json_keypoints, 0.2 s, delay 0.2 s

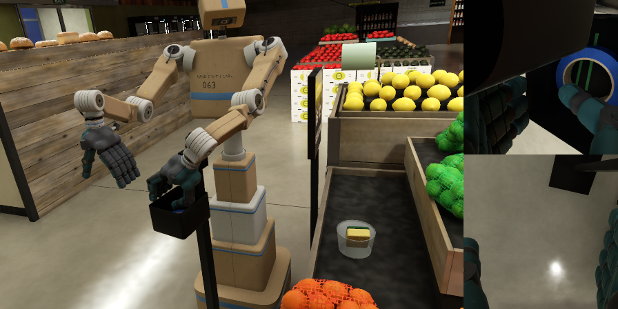R 662 -244 237, 0 0 -100, 0 100 0, 156, tips 0 -96 181, 43 93 184, 14 93 184, -14 93 184, -43 93 184. L 661 -3 175, -12 -61 -78, 10 77 -62, 40, tips 0 37 181, 43 -28 183, 14 -28 183, -14 -28 183, -43 -28 183. Camera 1535 582 706, -87 -34 -36, -33 94 -8
{"right": {"points": [662.0, -243.5, 357.1, 661.8, -331.8, 237.2, 661.6, -155.4, 237.0], "thumb": [0.0, -95.8, 180.6], "index": [42.7, 92.9, 183.7], "middle": [14.2, 92.9, 183.7], "ring": [-14.2, 92.9, 183.7], "little": [-42.7, 92.9, 183.7]}, "left": {"points": [675.2, 71.0, 268.4, 663.5, 20.6, 156.1, 657.7, -25.8, 193.5], "thumb": [0.0, 37.2, 180.9], "index": [42.7, -28.4, 183.4], "middle": [14.2, -28.4, 183.4], "ring": [-14.2, -28.4, 183.4], "little": [-42.7, -28.4, 183.4]}}

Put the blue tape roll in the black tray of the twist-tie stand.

{"right": {"points": [662.9, -241.6, 356.9, 662.6, -329.9, 237.0, 662.5, -153.5, 236.9]}, "left": {"points": [673.7, 79.4, 309.6, 666.4, 24.6, 198.9, 660.5, -21.0, 238.4], "thumb": [0.0, 36.1, 180.3], "index": [42.7, -28.3, 183.6], "middle": [14.2, -28.8, 183.1], "ring": [-14.2, -28.8, 183.1], "little": [-42.7, -28.3, 183.6]}}
